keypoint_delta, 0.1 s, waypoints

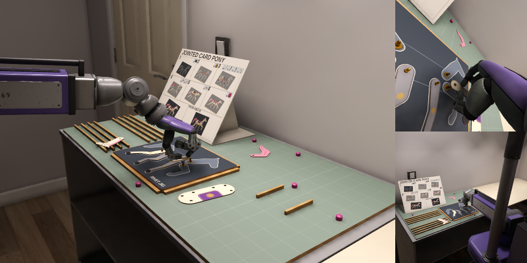R -36 407 933, 13 96 -24, 96 -6 29, 0, tips 18 34 104, 19 60 104, 7 32 72, -8 28 67, -17 31 59. Base. Camera 452, 0 33 94, 100 0 0

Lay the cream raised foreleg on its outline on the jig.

R499511500496500501505500503t500502498i501495498m500500500r500500499l501500501 B500500500
